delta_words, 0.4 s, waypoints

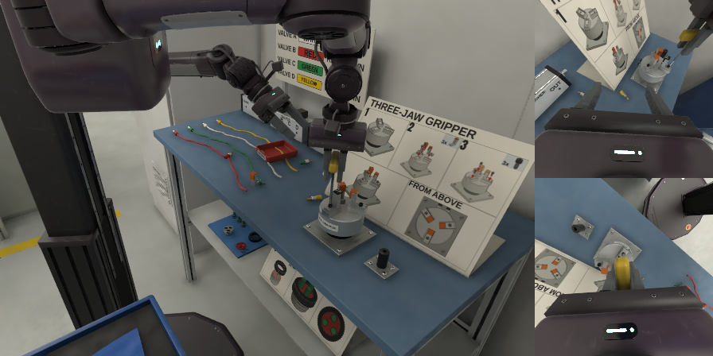R 144 398 674, 0 100 0, -97 0 24, 17. L 78 378 884, 71 61 -35, -45 0 -90, 80. Base. Camera 581, 0 51 86, 100 0 0

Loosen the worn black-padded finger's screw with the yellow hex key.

R right 1 up 1 away 1 cw 48 close 17 L up 1 tipaway 0 B500500500
